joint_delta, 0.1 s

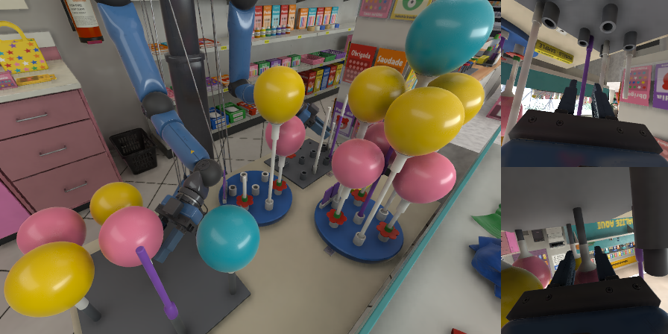R joints -16 27 56 -72 -66 89, 704 -236 856, 60 -73 -32, 77 64 0, 38. L joints 9 -14 124 -36 -65 42, 456 398 897, 54 63 -55, -76 65 0, 30. Torso joints 646. Base. Camera 1042 -146 1314, -73 30 -62, 37 93 1

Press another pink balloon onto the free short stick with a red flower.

R516516465492522515500 L501500501500500500500 B500500500
